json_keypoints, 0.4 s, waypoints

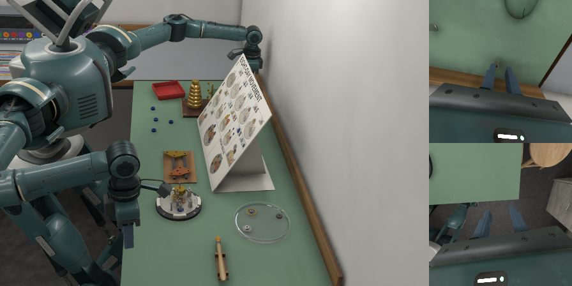R 400 -369 141, 0 0 -100, 56 -83 0, 40. L 407 662 44, 0 -1 -100, -41 91 -1, 22. Base. Camera 808 -1096 935, -24 80 -55, 95 32 5
{"right": {"points": [400.0, -369.1, 261.3, 383.1, -344.2, 141.4, 416.5, -393.8, 141.3]}, "left": {"points": [406.7, 663.0, 164.1, 398.7, 681.1, 43.8, 415.8, 642.6, 44.3]}, "base": [0.0, 0.0, 0.000]}

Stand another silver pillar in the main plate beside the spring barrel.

{"right": {"points": [400.1, -369.0, 261.3, 383.1, -344.1, 141.4, 416.6, -393.7, 141.2]}, "left": {"points": [407.4, 662.8, 162.5, 400.0, 681.0, 42.2, 417.1, 642.5, 42.7]}, "base": [0.2, -0.1, 0.000]}
